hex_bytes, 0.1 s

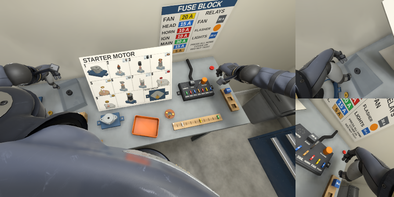R 403 604 430, 23 97 8, -20 -3 98, 36, tips 15 22 124, 23 72 125, 7 72 125, -10 40 66, -22 39 60. L -440 546 369, 0 100 0, 32 0 -95, 44, tips 15 -17 124, 23 -77 125, 6 -76 125, -10 -40 66, -21 -39 60. Base. Head 23 63. Camera 707, 0 89 45, 100 0 0

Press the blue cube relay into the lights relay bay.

7717638B37F68027E49FA80080080080080080080080080080080080080080080080080080080080080089F800800800800800800800800800800800800800800800800800800800800
